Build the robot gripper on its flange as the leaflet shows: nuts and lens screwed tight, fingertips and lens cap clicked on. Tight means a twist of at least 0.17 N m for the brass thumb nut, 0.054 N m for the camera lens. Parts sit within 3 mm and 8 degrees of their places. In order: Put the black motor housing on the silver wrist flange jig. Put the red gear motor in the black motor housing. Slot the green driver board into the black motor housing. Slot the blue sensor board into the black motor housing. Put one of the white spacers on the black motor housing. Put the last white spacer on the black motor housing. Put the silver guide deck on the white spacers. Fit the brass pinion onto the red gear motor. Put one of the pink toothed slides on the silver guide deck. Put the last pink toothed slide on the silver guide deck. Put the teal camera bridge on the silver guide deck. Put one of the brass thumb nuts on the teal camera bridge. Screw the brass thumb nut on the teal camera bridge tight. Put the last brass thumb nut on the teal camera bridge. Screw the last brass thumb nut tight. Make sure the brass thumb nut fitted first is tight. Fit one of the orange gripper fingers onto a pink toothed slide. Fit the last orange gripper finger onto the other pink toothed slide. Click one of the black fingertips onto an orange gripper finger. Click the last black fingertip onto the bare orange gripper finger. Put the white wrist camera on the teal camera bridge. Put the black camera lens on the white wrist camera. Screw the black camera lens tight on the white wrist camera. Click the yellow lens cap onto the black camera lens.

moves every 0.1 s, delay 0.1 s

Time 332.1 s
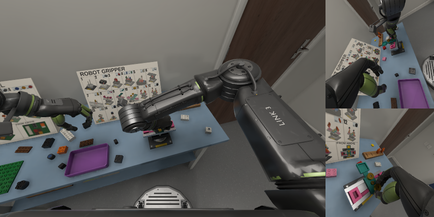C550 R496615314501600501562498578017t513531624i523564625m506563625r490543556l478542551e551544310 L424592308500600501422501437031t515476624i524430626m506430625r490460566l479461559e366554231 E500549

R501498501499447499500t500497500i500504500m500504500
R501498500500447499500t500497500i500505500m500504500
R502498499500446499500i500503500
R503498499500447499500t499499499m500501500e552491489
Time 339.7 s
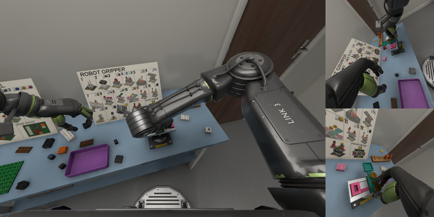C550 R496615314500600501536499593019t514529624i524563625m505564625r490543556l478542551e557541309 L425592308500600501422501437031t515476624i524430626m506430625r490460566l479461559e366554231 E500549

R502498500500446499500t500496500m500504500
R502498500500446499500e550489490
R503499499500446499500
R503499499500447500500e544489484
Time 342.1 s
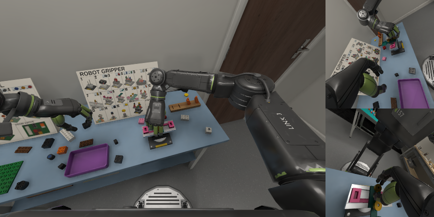C550 R496615314498600498503498400028t515525624i524568625m506568625r490540566l479539560e559556310 L424592308500600501422501437031t515476624i524430626m506430625r490460566l479461559e366554230 E500549

R501501500501474499500
R502499500
R502499499501498499500
R502499499
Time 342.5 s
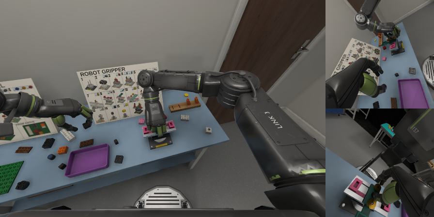C550 R496615314500600498526498403028t515525624i524568625m506568625r490540566l479539560e553555310 L425592308500600501422501437031t515476624i524430626m506430625r490460566l479461559e366554230 E500549

Rt500504500i500497500m500497500
Rt500505500i500496500m500495500
R501499500t500505500i500496500
Rt500502500m500498500
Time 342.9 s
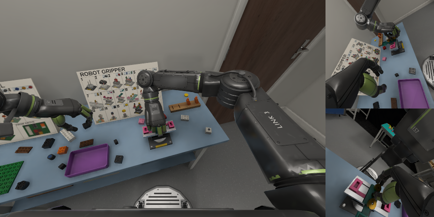C550 R496615315500600498526498403021t515529625i524565625m506564625r490540566l479539560e553554310 L425592308500600501422501437031t515476624i524430626m506430625r490460566l479461559e366554230 E500549

Rt501506498i499498499m500499499l500500499
Rt502516495i499493498m500494497r500500497l500500497
Rt503524491i498488496m499489495
Rt503524491r500500497
R501499498501502500500t503524491i498487496m499489496r500500497l501501498
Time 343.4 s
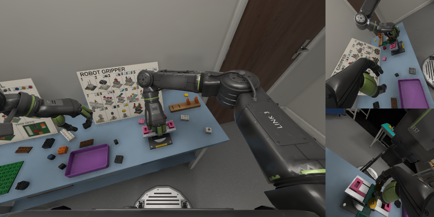C550 R496615315500600498526499403016t515532624i524564625m506563624r490540563l479540557e553554310 L425592308500600501422501437031t515476624i524430626m506430625r490460566l479461559e366554230 E500549

R502499498501518500500m500489496l501501498
R502499499500539501500r500500497l501501498e530502500
R502499499500550501500r500500497l500500498
R502500499501553501500e548499494
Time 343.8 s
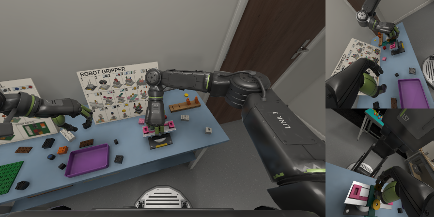C550 R497615315500600499478499402015t515532624i524563625m506562624r490540560l479541554e565555309 L425592308500600501422501437031t515476624i524430626m506430625r490460566l479461559e366554230 E500549

R502500499501554501500m500490496r500501497l500500498
R502500499500554501500e546493487
R502500500500553501500
R501500500501551501500t503522492i498489496m500491496r499501499l500501499e534479486
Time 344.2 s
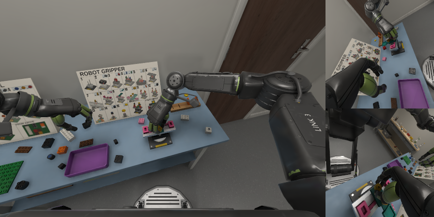C550 R496615315500600500415500447015t515532624i524563625m506562624r490541557l479541552e584551304 L424592308500600501422501437031t515476624i524430626m506430625r490460566l479461559e365554230 E500549

R501499499501543501500e520469489
R501499500501532501500
R501500501501526501500r500501499l500501499e498468495
R500499501501525501500
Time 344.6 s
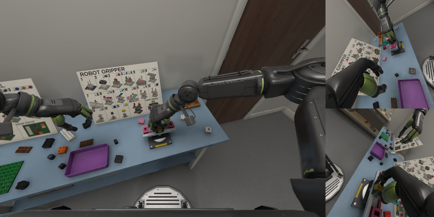C550 R496615315499600500400499498016t515532624i524563625m506562624r490542556l478542551e589538301 L424592308500600501422501437031t515476624i524430626m506430625r490460566l479461559e365554231 E500549

R501499500501524500500t502524491i498487496r500501499
R501499500500522500500e492479497
R501499500500521500500e504506500
R501499500500521501500e511524502
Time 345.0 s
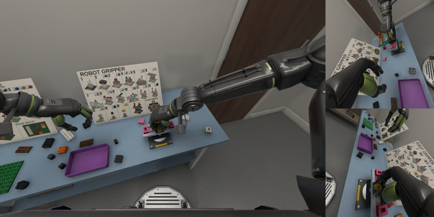C550 R497615314500600500405500531015t515532624i524563625m506562624r490543556l478542551e587530300 L424592308500600501422501437031t515476624i524430626m506430625r490460566l479461559e366554231 E500549

R501499501501522501500e512531503
R501499501501525500500t503522492i498489497e505532505
R500499501501534500500
R500499501501543501500t503521492m500492497
